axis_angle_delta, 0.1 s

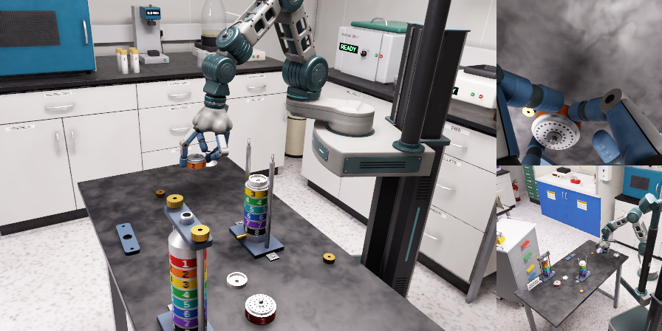R 518 125 97, 11 4 -99, -40 92 0, 47, tips 0 -33 128, -4 0 148, 0 33 127, -75 0 158. Base. Camera 539 1200 573, -12 -90 -42, -99 11 4

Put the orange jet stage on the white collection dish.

position: -4.3 3.3 1.8; rotation: -0.07 0.98 0.19 0.5; index: -0.8 0.0 -0.6; middle: 0.0 0.0 0.0; ring: 0.8 0.0 0.1
base: 0.0 0.0 0.0
